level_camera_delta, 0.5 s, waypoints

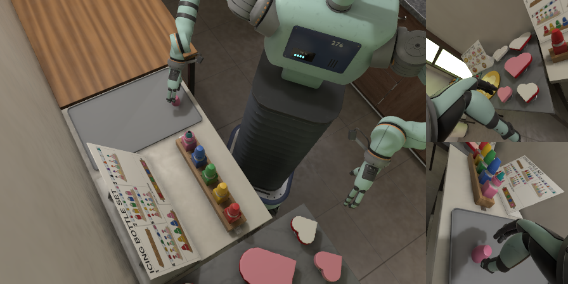R -75 1073 726, 0 100 -1, -31 -1 -95, 45, tips 13 11 105, 18 68 105, 4 68 105. L 460 892 299, 0 100 0, 31 0 95, 81, tips 13 10 103, 18 -89 104, 3 -90 105. Base. Camera 1137, 6 90 44, 100 -7 0

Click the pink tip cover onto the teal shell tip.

R501543499501500500501t500500500i501500500 L500500500500500500500 B500500500
